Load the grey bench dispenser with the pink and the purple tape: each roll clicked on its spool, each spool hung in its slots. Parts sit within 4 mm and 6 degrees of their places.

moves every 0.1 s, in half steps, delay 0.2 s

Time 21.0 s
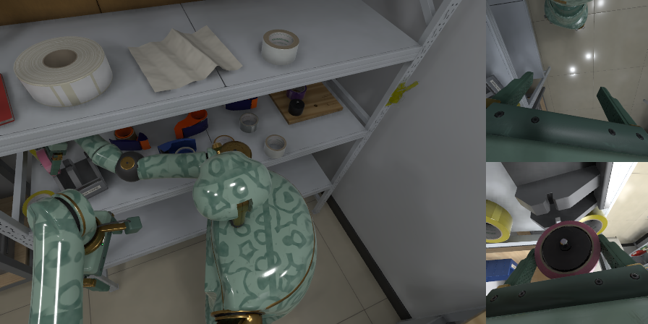C555 R343706386457584467561500420098e427676366 L437660292501600500504500400110e456627226

R501554503
R503550499
R503538499
R503530499
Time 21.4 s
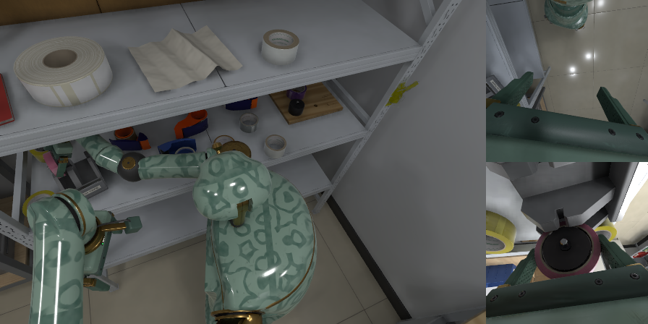C555 R343717389457584467560499420098e427682367 L437660292501600500504500400110e456627226

R503524499
R502532501
R502540501
R502542501503500493500
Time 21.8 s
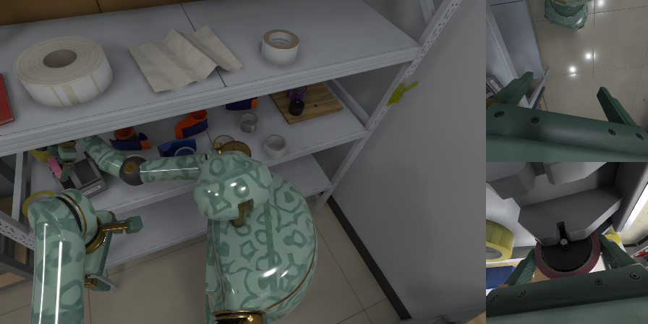C555 R343721389455583467560500420098e427684366 L438660292501600500504500400110e456627226

hold
hold
R502516501
R504496502
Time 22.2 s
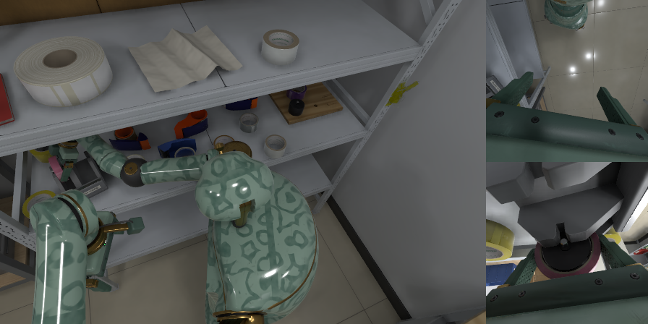C555 R343721389453582466559501420098e427685366 L438660292500600500504500400110e456627226

R504490502
R504490502
R504496500
R503506499
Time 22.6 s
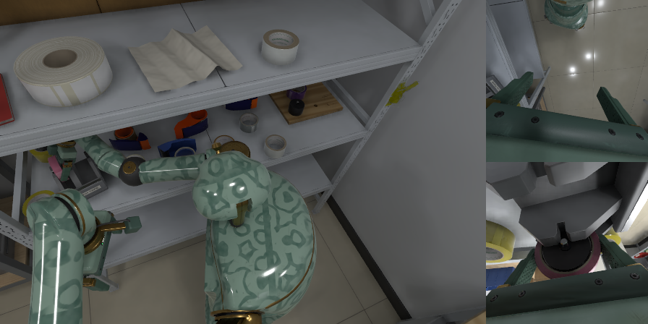C555 R343721389457585468560500420098e427683366 L437660293501600500504500400110e456627226

R500516500
R500520500
R502518501
R503514499
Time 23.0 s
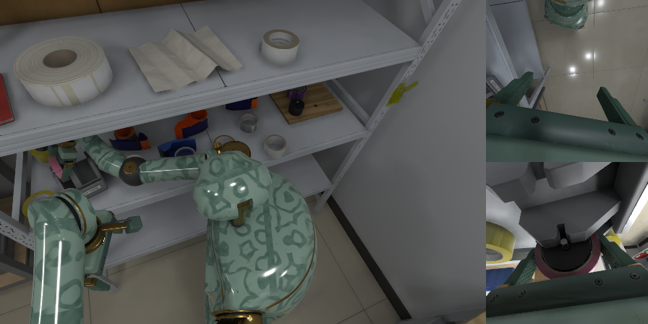C555 R344723389457585468560500420098e427685366 L437660292501600500504500400110e456627226

R503510499
R502508501
R502504501
hold
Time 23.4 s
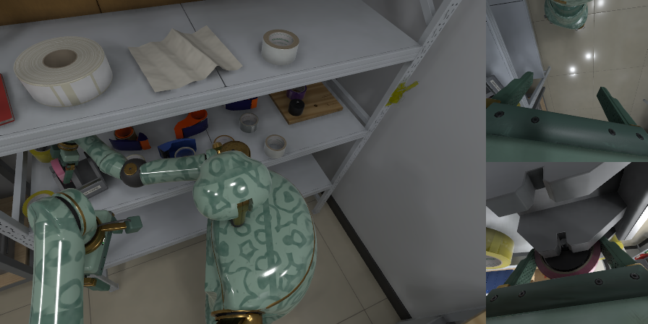C555 R344725389457584468560500420098e427686366 L437660292501600500504500400110e456627226

hold
R500502500500500500512
R500500500
hold
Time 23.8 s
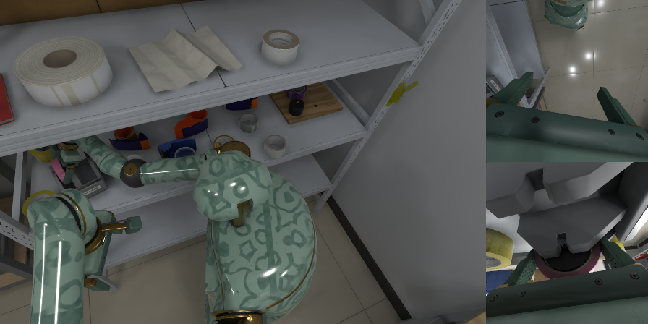C555 R344725389457584468560500420098e427686366 L437660292501600500504500400110e456627226

hold
hold
hold
hold
R502478501
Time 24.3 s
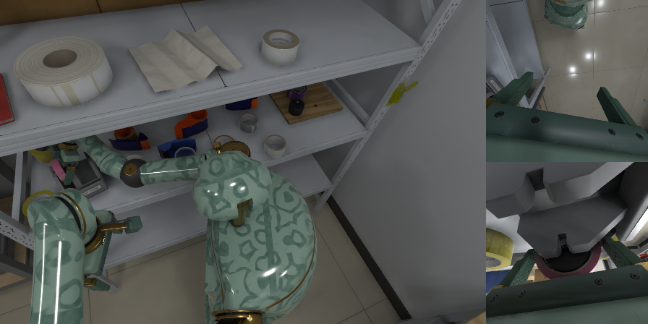C555 R344726389457584468560500420110e427686366 L437660292501600500504500400110e456627226

R505454503
R511426514501500498500
R520414529503498497500
R538430566508498493500
